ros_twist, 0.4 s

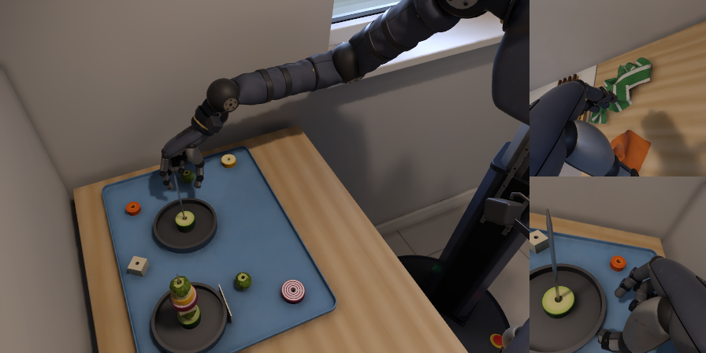R 481 -574 928, 24 24 -94, 72 -70 0, 29, tips 15 16 125, 15 77 126, 6 44 72, -10 41 63, -21 40 56. L 574 80 1146, 0 0 -100, -100 0 0, 96, tips 15 12 123, 21 -106 124, 4 -106 125, -13 -107 122, -28 -104 102. Base. Camera 836 -7 1642, -51 -45 -73, -67 74 0

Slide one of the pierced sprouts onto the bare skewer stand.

right_twist: {linear: {x: -0.114, y: -0.126, z: -0.020}, angular: {x: 0.00, y: 0.00, z: -0.14}}
right_gripper: {position: 0.029}
right_thumb: {thumb_x: 0.000, thumb_y: 0.000, thumb_z: 0.000}
right_index: {index_x: 0.000, index_y: 0.000, index_z: 0.000}
right_middle: {middle_x: 0.000, middle_y: 0.000, middle_z: 0.003}
right_ring: {ring_x: 0.000, ring_y: 0.000, ring_z: 0.003}
right_little: {little_x: 0.000, little_y: 0.000, little_z: 0.003}
left_twist: {linear: {x: 0.000, y: 0.000, z: 0.000}, angular: {x: 0.00, y: 0.00, z: 0.00}}
left_gripper: {position: 0.096}
left_thumb: {thumb_x: 0.000, thumb_y: 0.000, thumb_z: 0.000}
left_index: {index_x: 0.000, index_y: 0.000, index_z: 0.000}
left_middle: {middle_x: 0.000, middle_y: 0.000, middle_z: 0.000}
left_ring: {ring_x: 0.000, ring_y: 0.000, ring_z: 0.000}
left_little: {little_x: 0.000, little_y: 0.000, little_z: 0.000}
cmd_vel: {linear: {x: 0.000, y: 0.000}, angular: {z: 0.000}}
